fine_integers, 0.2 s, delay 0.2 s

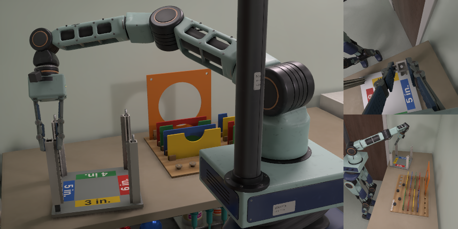R 383 479 222, -45 8 -89, 17 99 0, 29. Base. Camera -798 524 696, 90 -30 -33, -32 -95 -2
38345,47877,22173,-2247,-26582,-556,2917,0,0,0

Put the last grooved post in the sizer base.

38324,47839,21220,-2245,-26589,-555,0,1,-3,-1
